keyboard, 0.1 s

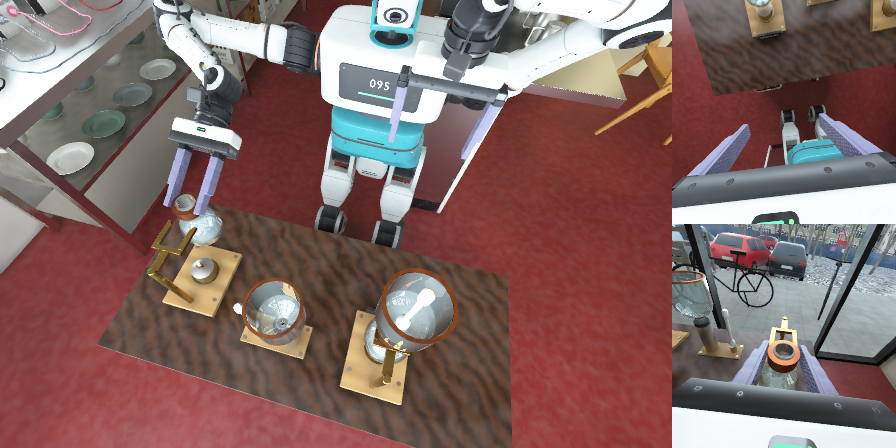R -292 503 340, -26 44 -86, -96 0 28, 55. L 185 403 423, 0 100 0, -96 0 29, 128. Base. Camera 721, 2 86 51, 100 -2 0

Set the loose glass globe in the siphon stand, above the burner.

R> a2 s7 x10
